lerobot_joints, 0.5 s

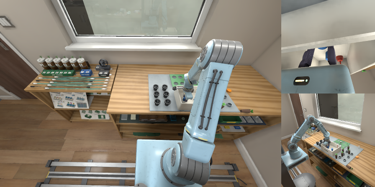R joints 15 41 -2 111 -21 31 76, 523 -160 49, 0 -13 -99, 100 2 0, 37. Torso joints 496. Base. Camera 16 187 698, 63 2 -78, 3 -100 0
{"j1.pos": 14.8, "j2.pos": 41.2, "j3.pos": -2.0, "j4.pos": 110.7, "j5.pos": -20.8, "j6.pos": 30.9, "j7.pos": 76.2, "grip.pos": 51, "t1.pos": 495.7, "forward.pos": 0.0, "left.pos": 0.0, "turn_left.pos": 0.0}

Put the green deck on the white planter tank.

{"j1.pos": 17.7, "j2.pos": 37.3, "j3.pos": 2.7, "j4.pos": 101.2, "j5.pos": -25.4, "j6.pos": 45.8, "j7.pos": 64.6, "grip.pos": 51, "t1.pos": 495.8, "forward.pos": 0.0, "left.pos": -0.1, "turn_left.pos": 0.0}
